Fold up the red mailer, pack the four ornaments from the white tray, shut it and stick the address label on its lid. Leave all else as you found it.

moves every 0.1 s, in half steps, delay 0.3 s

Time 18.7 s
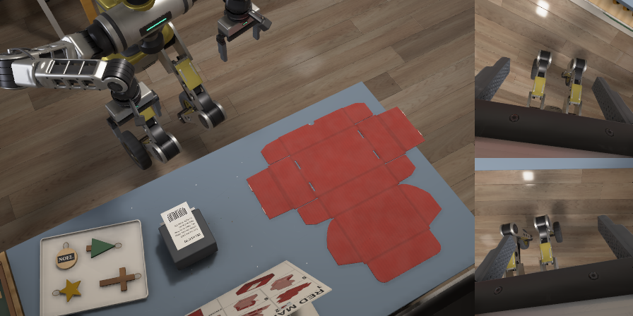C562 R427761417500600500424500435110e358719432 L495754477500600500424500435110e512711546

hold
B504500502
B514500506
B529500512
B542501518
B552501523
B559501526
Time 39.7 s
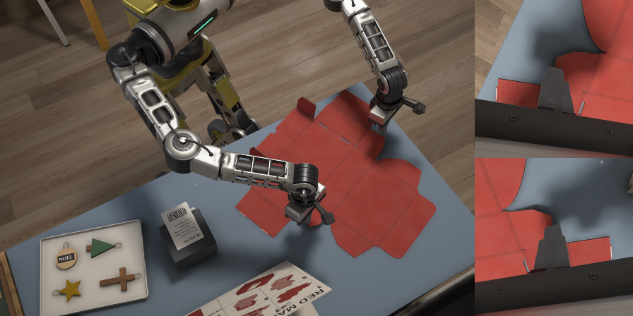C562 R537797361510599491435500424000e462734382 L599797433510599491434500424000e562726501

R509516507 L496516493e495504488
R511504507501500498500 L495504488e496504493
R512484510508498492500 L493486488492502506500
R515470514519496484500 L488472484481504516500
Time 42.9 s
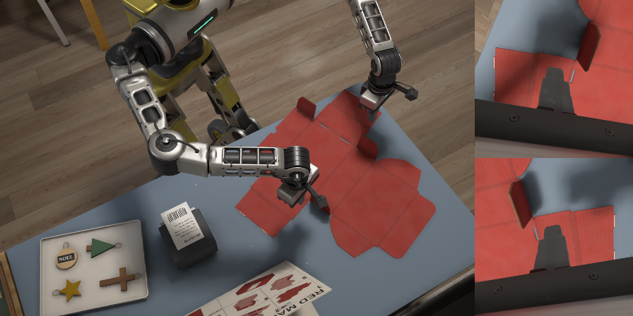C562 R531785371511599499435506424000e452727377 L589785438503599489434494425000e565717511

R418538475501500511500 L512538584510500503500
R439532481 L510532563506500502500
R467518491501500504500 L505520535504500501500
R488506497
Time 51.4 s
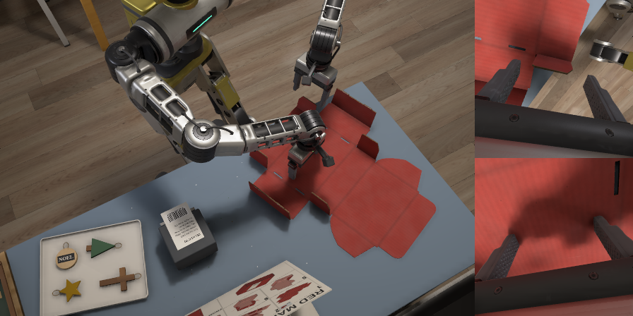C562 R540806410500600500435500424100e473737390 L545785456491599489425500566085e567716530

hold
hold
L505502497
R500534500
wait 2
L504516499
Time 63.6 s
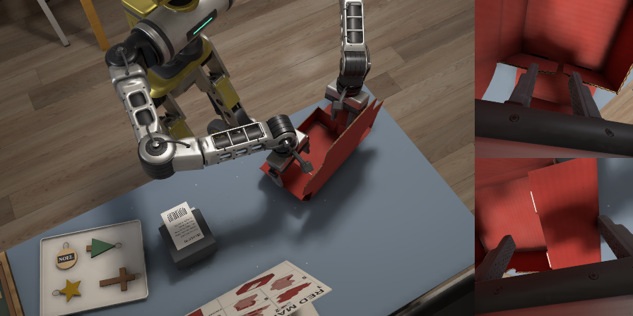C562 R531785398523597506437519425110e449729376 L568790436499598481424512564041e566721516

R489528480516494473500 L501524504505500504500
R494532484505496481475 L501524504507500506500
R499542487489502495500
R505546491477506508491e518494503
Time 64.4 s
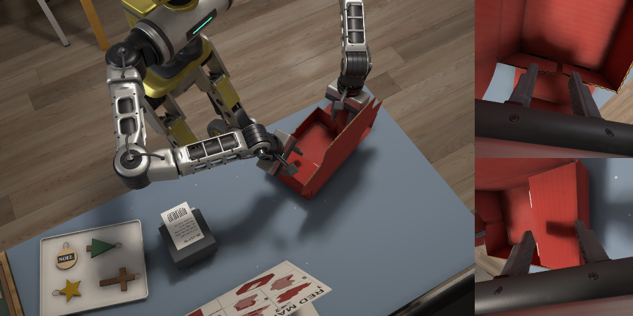C562 R531783399547587512448539423053e437734372 L568790436498598482424510565042e566721515

R500592479472514517500
R497600474473512513489
R505504497508498500500 L506508493502500501500
R502494499511496497512
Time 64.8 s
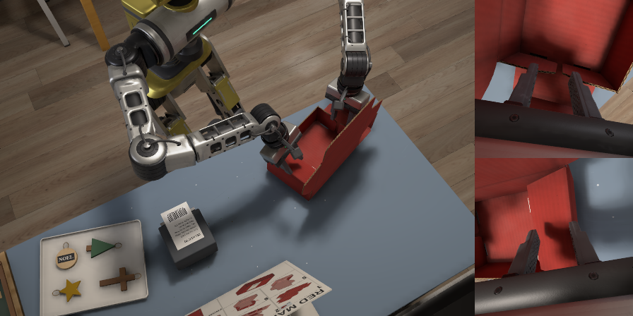C562 R532785399538592486439513422040e447729375 L568790436498598482424510564042e566722515

hold
hold
hold
hold
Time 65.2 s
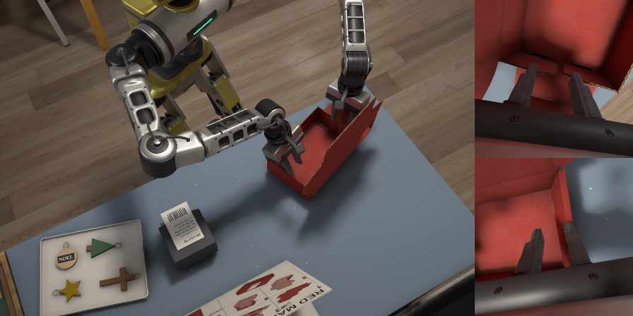C562 R532787398534592480437507423031e450728376 L568790435498598482424510564042e566722516

R501500498506502500507
R499494498511502499535
R492492492513498497500
R487492488512496495500
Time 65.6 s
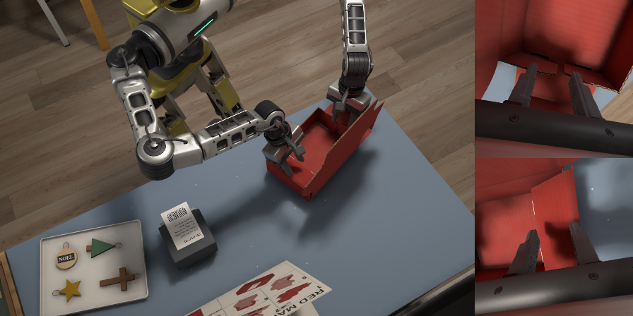C562 R532786398536592483438509422048e448728375 L568790435498598482424510564043e566721515

R490496491
hold
R500502500
hold
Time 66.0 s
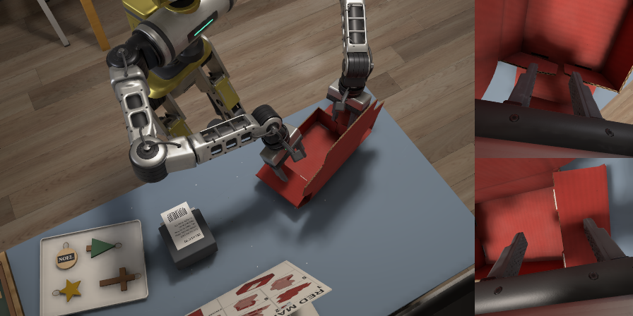C562 R530784396538592491439517423076e443729374 L568790435498598482424510564043e566721515

hold
hold
R492502492502502507532
R484506483503502513534
R482522476502502517500
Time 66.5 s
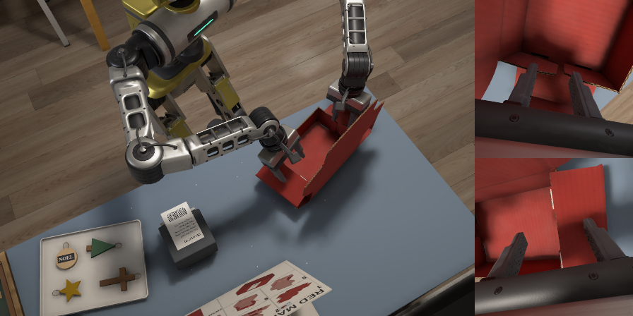C562 R530784396538592491439517423076e443729374 L568790435498598482424510564043e566721515

R482540476498504516500
R491550487497504512500e515508504
R504546501500502508500
R517522515
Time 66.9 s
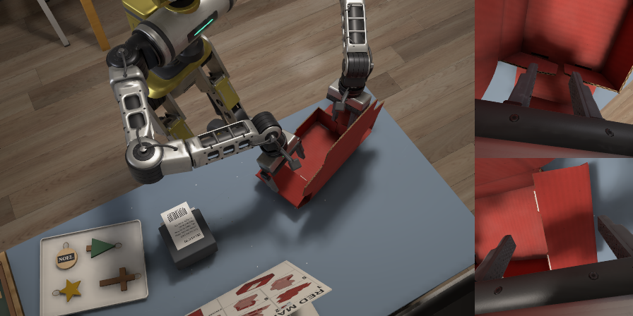C562 R527787392529595491436512424110e443729374 L568790435498598482424510564043e566721515

R522498525502498499500
R525482530508496494500
R524476532513496489500
R523480529514496485500
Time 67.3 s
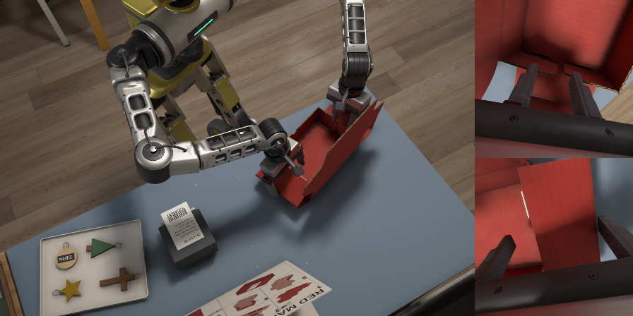C562 R528794393524597490435509425110e447731375 L568790435498598482424510564043e566721515

R520484524515494483494
R511494511513494485500
R504504499506496485474
R496516491499498489500
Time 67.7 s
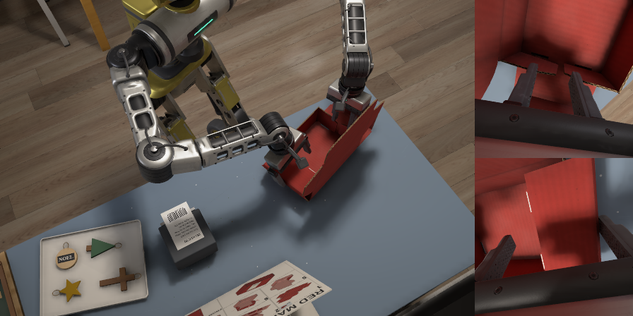C562 R533789400534594501439522424106e447732375 L568790435498598482424510564043e566721515

R494522486491502495488
R494522486485504502500
R498520491482506505488
R500518494481506507500
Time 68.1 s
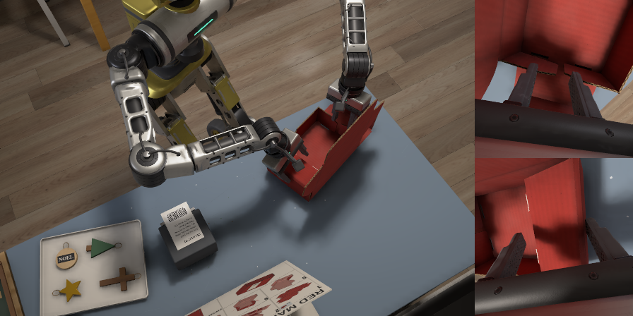C562 R533791398541591501442527423068e443734374 L568790435498598482424510564043e566721515

R498520493481508509486
R498526491477510508500e532490511
R496532491475510508487
R495532488479506500500
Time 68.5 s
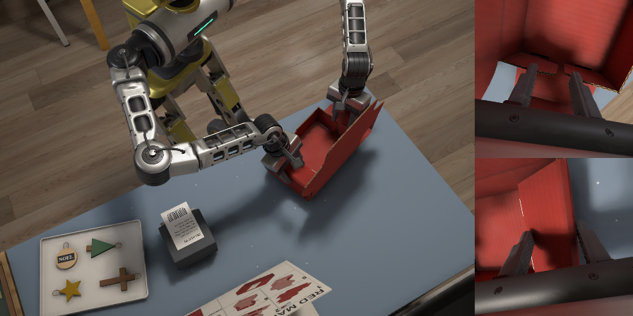C562 R532794396536592488438515423044e446734374 L568790435498598482424510564042e566721515

R494532490487502494488 L499510502
R493532488493502494500
R496528491497502495500
R497518495499500498500
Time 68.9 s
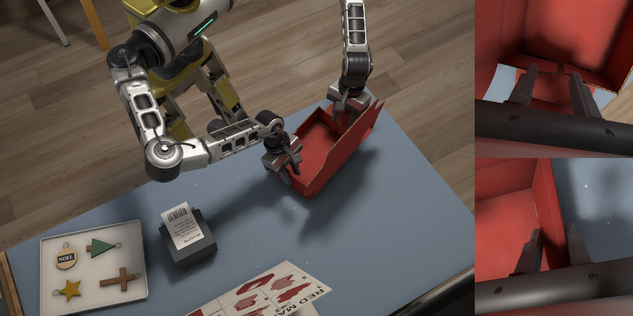C562 R531800394533590472434501425019e451733376 L569790435498598482424510564042e566721515

hold
hold
hold
R499508498498500499490
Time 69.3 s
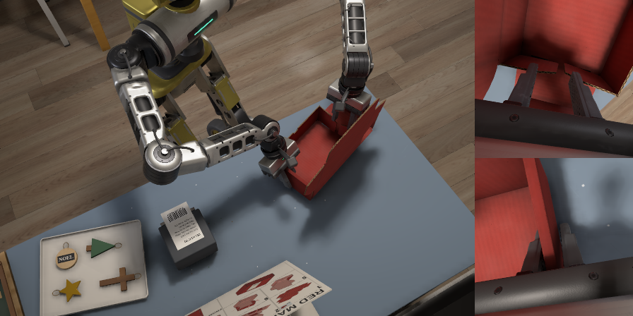C562 R531804394536588470433502426018e450736376 L569790435498598482424510564043e566721515

hold
hold
hold
R501512498
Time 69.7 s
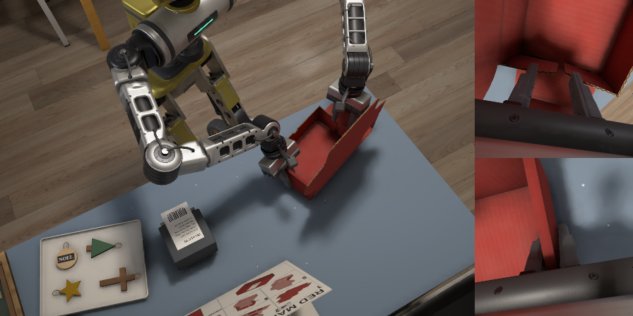C562 R530804394536588469433501426010e450736376 L569790435498598482424510564042e566721515

R506518500501498498497
R509526498500498500500
R509534496500500500500
R506538493499502502500
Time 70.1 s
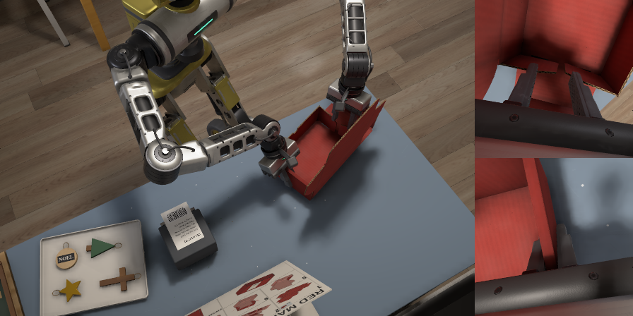C562 R530804393535588469433501426009e450736376 L569790435498598482424510564043e566721515

R506542493
R507544491500502500506
R508546492
R507546491
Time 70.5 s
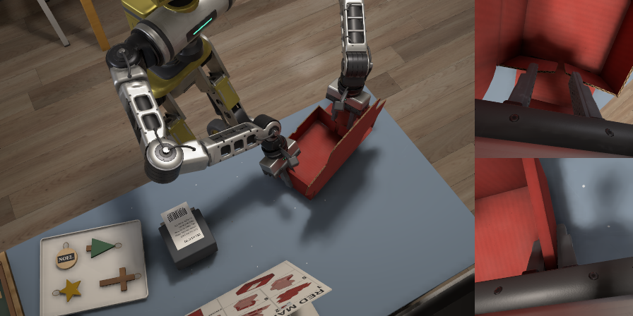C562 R531804393535588468433500425009e451737377 L568790435498598482424511564042e566721515

hold
R505544491497504503510
R503544488495506505506
R504542487491506504500
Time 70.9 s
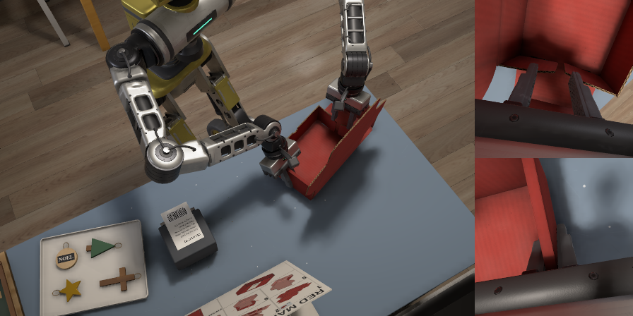C562 R531805393535588469433500425009e451737377 L568790435498598482424511564042e566722515

hold
R505536489
R505526491
R502520492
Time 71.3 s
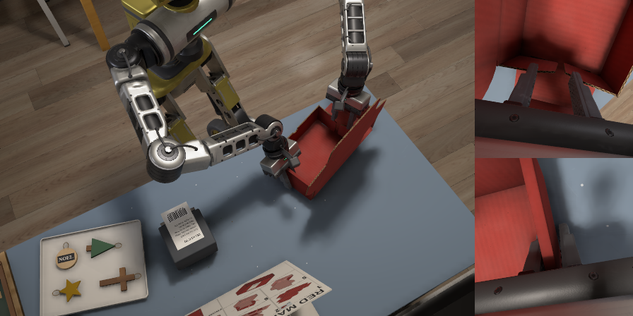C562 R530805393532589467433497426015e453737377 L568790435498598482424510564042e566722515

hold
hold
R507522498499500496492 L502482501
R510522501504498495500 L502458501501498502500
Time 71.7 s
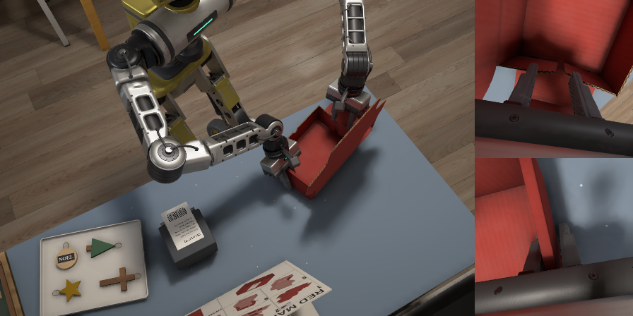C562 R530805393532589467433497426015e453737377 L568790435498598482424510564042e566721515

R506522500501500496500 L503460503501484502500
R504522499499500498496 L502482509503470503500
L501496511505464505500
L503498511505462505500e498486501
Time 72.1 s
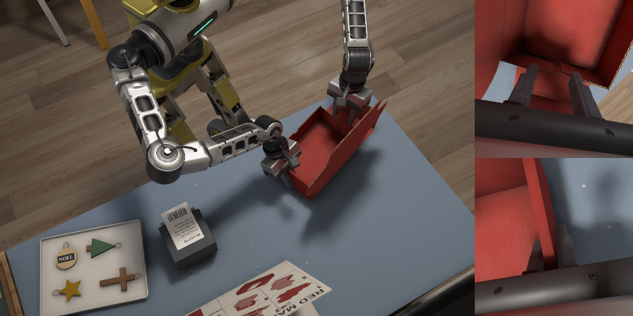C562 R531805393534589469433500426009e452737377 L568784436497598482423509563043e566720516

L503500511505462505500e497484503
L501498511505462504500
L503498511505462504500
L505500512505464505500
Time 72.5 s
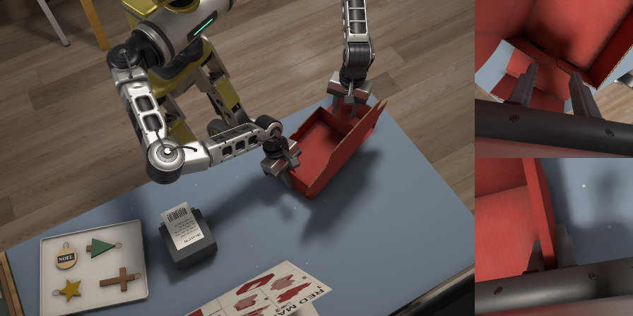C562 R531805393534589469433499426009e452737377 L568782438499599485409505540043e566717517

L505500512503464505500
L505500512503462505500
L508500510505462505500
L509502511505462505500
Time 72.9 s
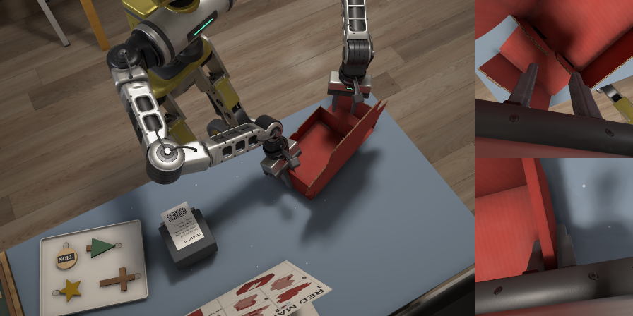C562 R531805393534589469433499426009e452737377 L569782441500599488401501510043e566715519

L510502509505464504500e498490501
L510504509505464504540e498492499
L509504507505462505540e498494499
L511506507505462505540
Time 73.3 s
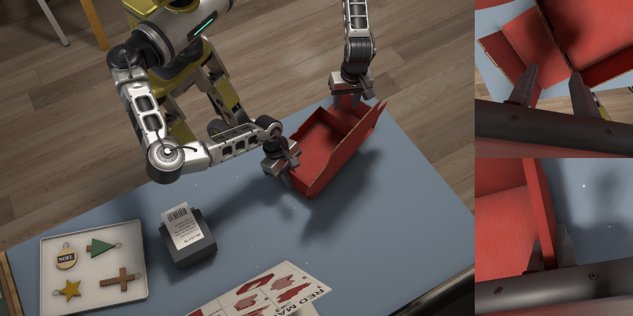C562 R531805393534589469433499426009e452737377 L570781444500600491402498482043e565714520

L513504506503462503527
L513506504503464503500
L513506504505464505500
L512508503505462505500
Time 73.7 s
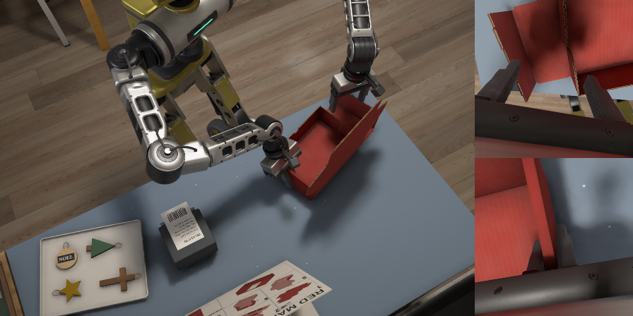C562 R531805393534589469433499426009e452737377 L572782446499600493409496458100e565713519

L512508501505462505500
L512512501503466505500e498496491
L508530500501478502500e500504492
L504550499
